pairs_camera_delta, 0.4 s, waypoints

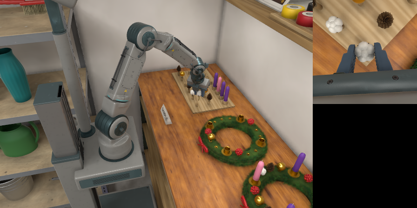R 240 -59 1377, 20 56 80, 86 30 -42, 31. Base. Camera 909, -2 -79 -61

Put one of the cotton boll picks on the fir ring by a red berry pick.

position x=+119 y=+38 z=-105 rotation rx=-0.4 ry=-10.9 rz=-8.2 grip=-3 | base forward=+0 left=+0 turn_left=+0.0
